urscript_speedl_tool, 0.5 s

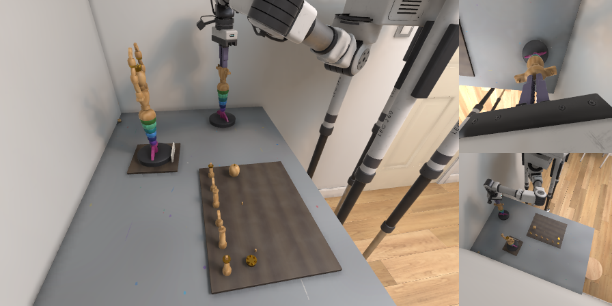R -15 237 888, 0 100 1, -50 0 87, 6. Base. Camera 495, 2 60 80, 100 -3 0

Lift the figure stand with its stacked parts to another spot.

speedl(in_tool([0.000, 0.002, 0.010, 0.00, 0.00, 0.00]), a=5)
rq_move(255)
set_base([0.000, 0.000, 0.000])
